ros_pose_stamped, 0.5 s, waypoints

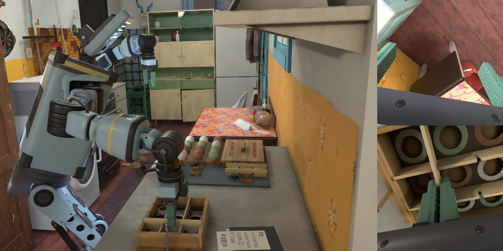R 156 -776 53, 0 0 -100, 54 84 0, 3. L 430 168 295, 0 0 -100, 0 100 0, 110. Base. Camera -148 -1580 540, 40 88 -25, 91 -42 -3
right_pose: {position: {x: 0.1564, y: -0.7761, z: 0.0529}, orientation: {x: -0.282, y: -0.960, z: -0.001, w: 0.003}}
right_gripper: {position: 0.0032}
left_pose: {position: {x: 0.4300, y: 0.1683, z: 0.2950}, orientation: {x: 0.000, y: -1.000, z: 0.000, w: 0.000}}
left_gripper: {position: 0.1100}
base: {forward: 0.0000, left: 0.0000, turn_left: 0.000}

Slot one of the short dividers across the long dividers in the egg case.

right_pose: {position: {x: 0.1564, y: -0.7768, z: 0.0420}, orientation: {x: -0.281, y: -0.960, z: 0.000, w: 0.003}}
right_gripper: {position: 0.0004}
left_pose: {position: {x: 0.4300, y: 0.1682, z: 0.2952}, orientation: {x: 0.000, y: -1.000, z: 0.000, w: 0.000}}
